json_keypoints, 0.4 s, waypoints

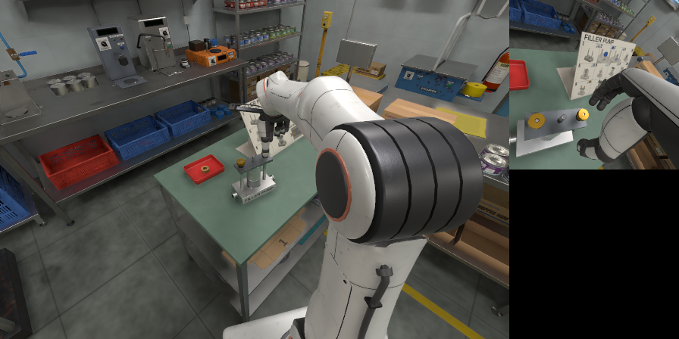R 672 -53 254, 1 0 -100, 95 -32 1, 74, tips 21 19 176, 34 114 178, 9 115 177, -14 58 91, -30 55 82. Base. Head -13 42. Camera 23 138 744, 72 -16 -67, -22 -98 0
{"arm": {"points": [671.2, -53.9, 374.2, 627.3, -38.2, 254.0, 716.7, -68.7, 254.5], "thumb": [20.9, 18.9, 176.5], "index": [33.7, 114.2, 177.6], "middle": [9.2, 115.1, 177.4], "ring": [-13.8, 58.0, 91.5], "little": [-30.3, 55.4, 82.2]}, "base": [0.0, 0.0, 0.000], "head": [-0.221, 0.737]}

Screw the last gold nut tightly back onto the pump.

{"arm": {"points": [591.2, -46.3, 385.5, 544.3, -29.9, 265.6, 637.6, -61.7, 265.3], "thumb": [21.0, 15.8, 176.4], "index": [33.9, 116.8, 177.6], "middle": [9.1, 116.7, 177.1], "ring": [-13.8, 57.0, 93.5], "little": [-30.5, 55.6, 83.7]}, "base": [-0.1, -0.2, -0.001], "head": [-0.223, 0.736]}
